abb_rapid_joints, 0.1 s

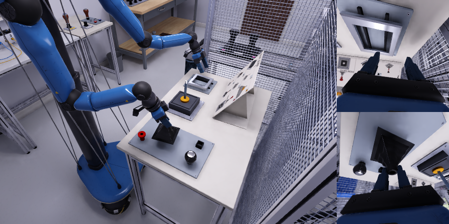R joints -10 -1 111 9 -85 -21, 504 -104 131, 38 23 -90, -53 85 -1, 27. L joints 39 27 63 26 -72 -57, 589 508 83, 50 -13 -86, 25 97 -1, 70. Torso joints 845. Base. Camera 686 -707 786, -20 70 -68, 96 28 0
T_ROB_R: MoveAbsJ [-10.2,-0.6,110.5,9.2,-85.3,-20.9], vmax, fine, tool0;
T_ROB_R: g_MoveTo 27.2;
T_ROB_L: MoveAbsJ [39.0,26.5,63.2,25.9,-72.0,-57.4], vmax, fine, tool0;
T_ROB_L: g_MoveTo 70.0;
Set_torso [845.0];
Set_base [0.0,0.0,0.0];

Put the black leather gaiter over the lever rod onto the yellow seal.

T_ROB_R: MoveAbsJ [-16.3,3.3,113.4,6.1,-91.3,-12.9], vmax, fine, tool0;
T_ROB_R: g_MoveTo 16.3;
T_ROB_L: MoveAbsJ [39.0,26.6,62.9,25.9,-71.9,-57.4], vmax, fine, tool0;
Set_base [0.0,0.1,0.0];
